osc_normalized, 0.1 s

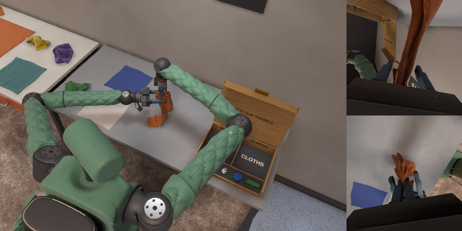R 763 62 1037, 0 0 -100, -88 -48 0, 6. L 765 60 1013, 48 -88 0, 88 48 -1, 59. Base. Camera -274 -430 2258, 59 23 -78, 41 -91 4

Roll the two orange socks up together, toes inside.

[0.000, 0.000, 0.000, 0.000, 0.000, 0.000, 0.91, -0.002, 0.000, -0.003, 0.000, 0.000, 0.000, -0.07, 0.000, 0.000, 0.000]
